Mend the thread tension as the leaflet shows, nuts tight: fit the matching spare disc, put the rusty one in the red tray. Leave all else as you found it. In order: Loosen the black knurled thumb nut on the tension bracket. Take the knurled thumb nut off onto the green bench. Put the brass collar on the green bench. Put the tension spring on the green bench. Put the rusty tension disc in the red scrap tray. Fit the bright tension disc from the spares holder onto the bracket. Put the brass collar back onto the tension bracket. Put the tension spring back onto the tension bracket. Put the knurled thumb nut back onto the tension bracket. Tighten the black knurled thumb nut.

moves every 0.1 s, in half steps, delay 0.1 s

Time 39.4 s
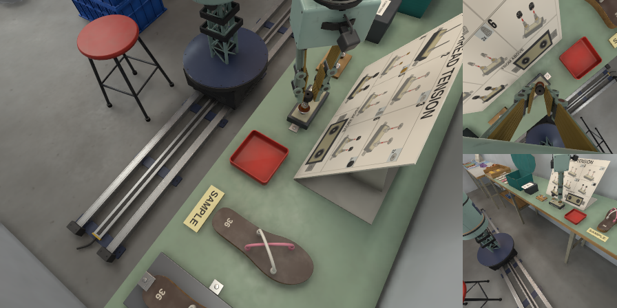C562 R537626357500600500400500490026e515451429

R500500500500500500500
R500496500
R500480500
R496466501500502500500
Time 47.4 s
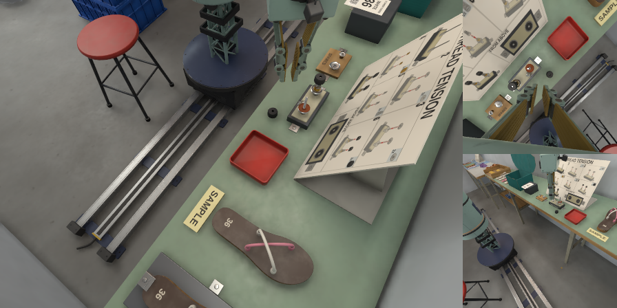C562 R524622370500600500400500504030e506441436

R408508505500528500540
R404506504500528500538
R402506502501528501500
R402506502500530503500
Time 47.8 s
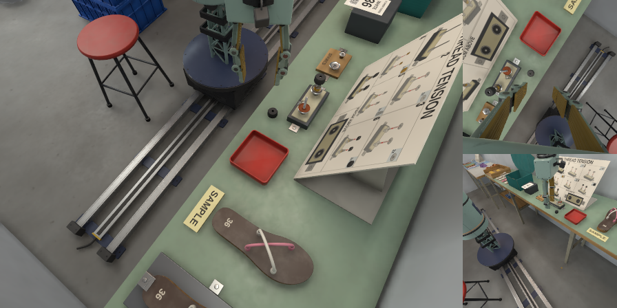C562 R504624371501600500403501524088e493440434

R404508504500530503500
R405506505500528503500
R412506504500524503500
R423506502500522503500
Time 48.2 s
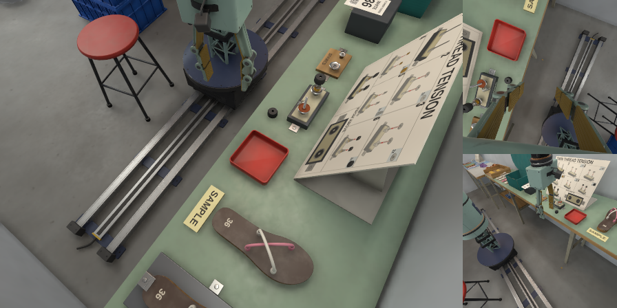C562 R484625372501600500410501544090e480440434

R439504501501518504500
R455504500501514504500
R469502501500510503500
R474502502500506503500
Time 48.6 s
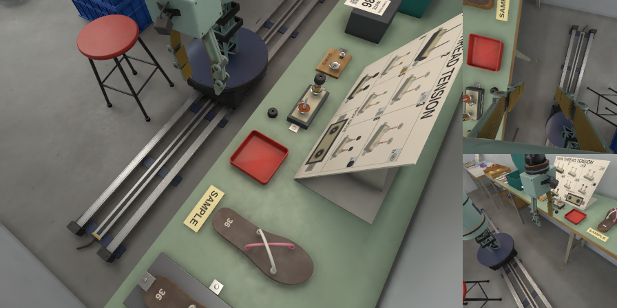C562 R473626372501600500416501554090e474440433

R484502501501504501500
R492500500
hold
R499500501
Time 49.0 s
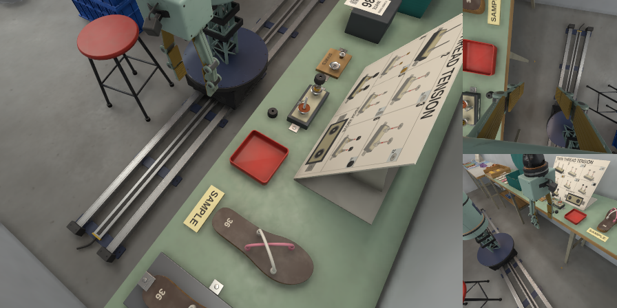C562 R469626372501600500418500557090e472440433

hold
hold
hold
R500508500e501506501
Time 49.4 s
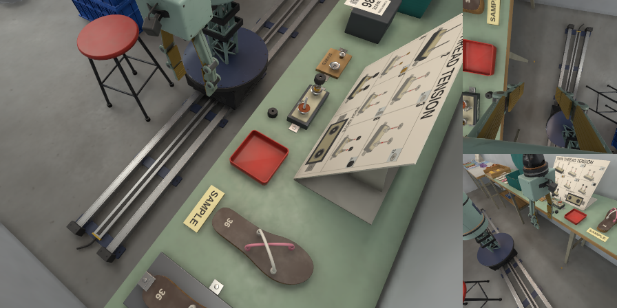C562 R468626372500600500418500557090e472441433

R500520500e501518501
R500534500e501534501
R500544500e501544499
R500556500e500550494
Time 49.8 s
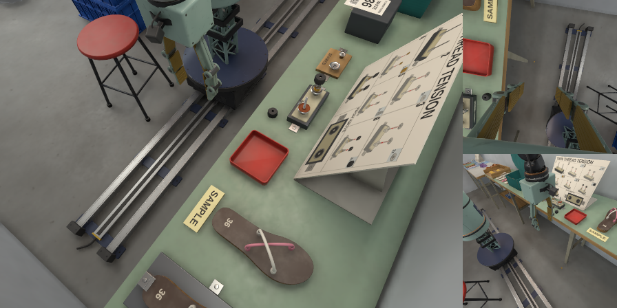C562 R468631372500600501418500557090e472444433

R500554500e500548494
R500546500e501544499
R500538500e500540503
R500540500e500540503
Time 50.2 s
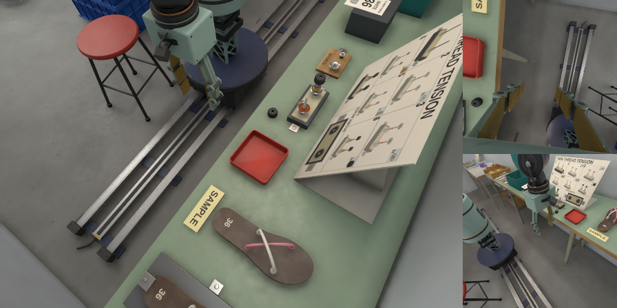C562 R468643372500600501418500557090e472457432

R500544500e500542500
R500542500e501542501
R500544500e501542501
R500542500e501542501
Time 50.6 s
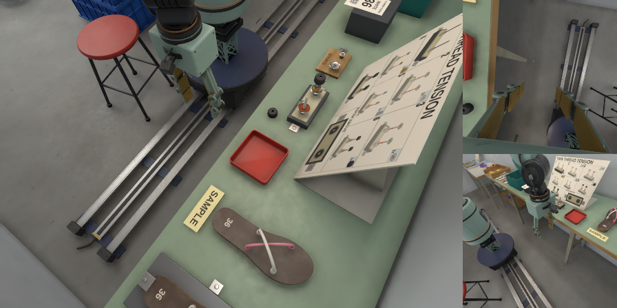C562 R468651372500600501418500557090e472464432

R500542500e501542501
R500534500e500538506
R500524500e501526507
hold
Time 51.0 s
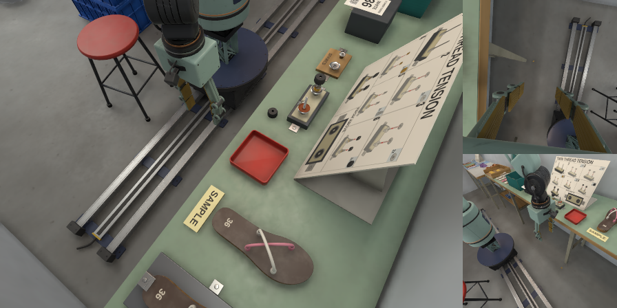C562 R469660372500600500418500557090e472474433

hold
hold
hold
hold
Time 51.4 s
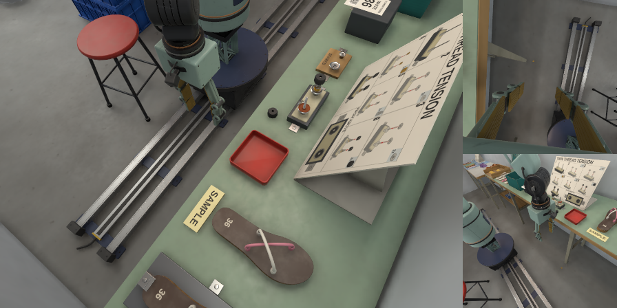C562 R469660372500600500418500557090e472474433

R499520496499508499460
R498542491497514497460
R495572486497522497460
R495590483497528497460
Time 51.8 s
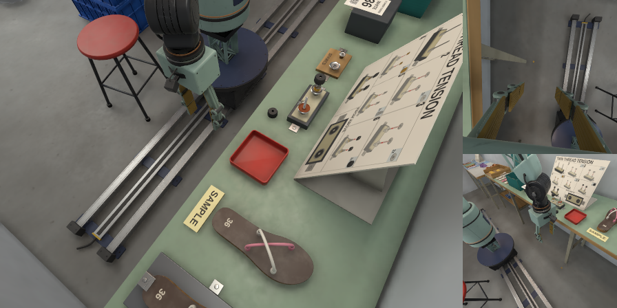C562 R468668371502600499423502564077e470480428

R495604480497532497463
R494606478497532497500
R494606478496534496500
R497608479496534496500
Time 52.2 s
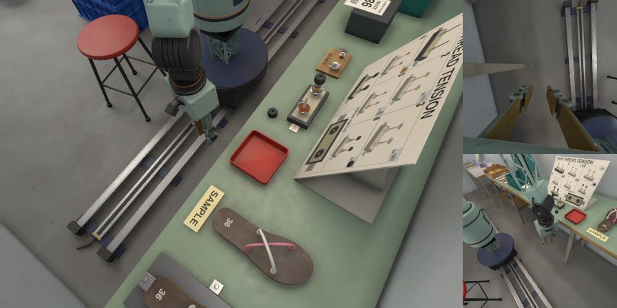C562 R467687367503600499438503579040e468493418

R497608479494534497500
R496608477494534497500
R494608478496534496500
R494606478496534496500
